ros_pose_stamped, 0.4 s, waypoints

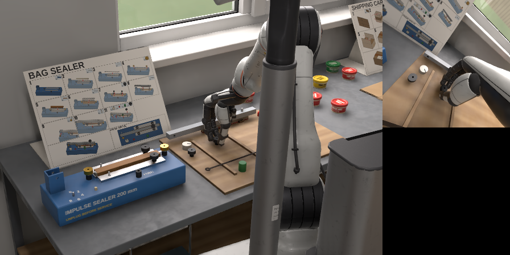R 634 -121 36, 0 0 -100, 100 8 0, 17, tips 21 46 177, 34 84 179, 9 84 178, -14 57 93, -30 56 84. Base. Camera -729 631 887, 80 -39 -47, -43 -90 1
pose: {position: {x: 0.6336, y: -0.1206, z: 0.0360}, orientation: {x: 0.679, y: 0.734, z: -0.001, w: 0.000}}
gripper: {position: 0.0168}
thumb: {thumb_x: 0.0211, thumb_y: 0.0455, thumb_z: 0.1770}
index: {index_x: 0.0339, index_y: 0.0837, index_z: 0.1786}
middle: {middle_x: 0.0090, middle_y: 0.0837, middle_z: 0.1782}
ring: {ring_x: -0.0137, ring_y: 0.0567, ring_z: 0.0928}
little: {little_x: -0.0299, little_y: 0.0558, little_z: 0.0835}
base: {forward: 0.0000, left: 0.0000, turn_left: 0.000}

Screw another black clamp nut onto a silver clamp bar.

pose: {position: {x: 0.6336, y: -0.1202, z: 0.0519}, orientation: {x: 0.679, y: 0.734, z: -0.001, w: -0.003}}
gripper: {position: 0.0018}
thumb: {thumb_x: 0.0222, thumb_y: 0.0582, thumb_z: 0.1731}
index: {index_x: 0.0322, index_y: 0.0758, index_z: 0.1766}
middle: {middle_x: 0.0085, middle_y: 0.0780, middle_z: 0.1761}
ring: {ring_x: -0.0137, ring_y: 0.0567, ring_z: 0.0869}
little: {little_x: -0.0289, little_y: 0.0571, little_z: 0.0779}
base: {forward: 0.0001, left: 0.0002, turn_left: 0.000}
